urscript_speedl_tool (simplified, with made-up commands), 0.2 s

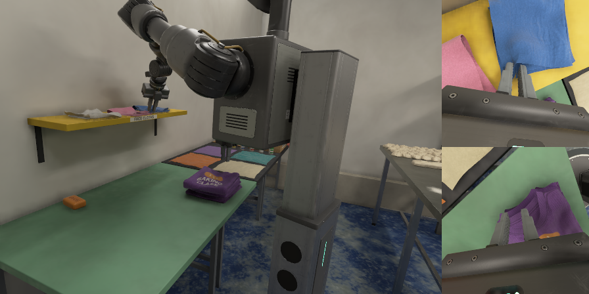R 43 348 1229, 0 100 0, 69 0 -73, 22. L -317 120 1204, -30 86 41, 85 5 52, 11. Base. Camera 467, 1 23 97, 100 -6 0

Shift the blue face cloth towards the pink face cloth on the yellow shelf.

right: speedl(in_tool([0.000, 0.000, 0.000, 0.00, 0.00, 0.00]), a=5)
right: rq_move(204)
left: speedl(in_tool([0.000, 0.000, 0.000, 0.00, 0.00, 0.00]), a=5)
left: rq_move(218)
set_base([0.000, 0.000, 0.00])
